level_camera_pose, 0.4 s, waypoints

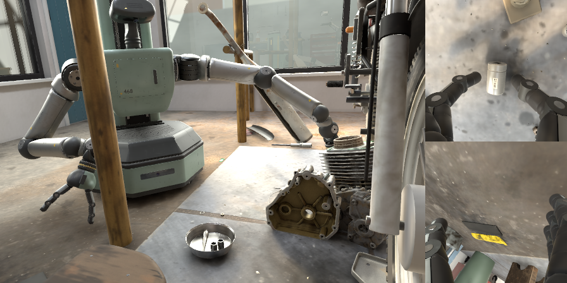R -504 459 879, -32 81 -50, 83 49 27, 126, tips 0 -75 145, 23 74 147, 0 74 147, -23 74 147. L 524 524 1158, 26 96 -12, -75 13 -65, 39, tips 0 29 145, 23 -103 129, 0 -27 147, -23 -103 129. Camera 548, -2 26 96, 100 6 0
R374615470468581450583549527126t500500500i500500500m500500500r500500500 L631631539526596488425513435039t500500500i500500500m500500500r500500500

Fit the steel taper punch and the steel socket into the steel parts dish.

R374615470469582451583548528126 L631631540526596488426512434033t500496500m500504500
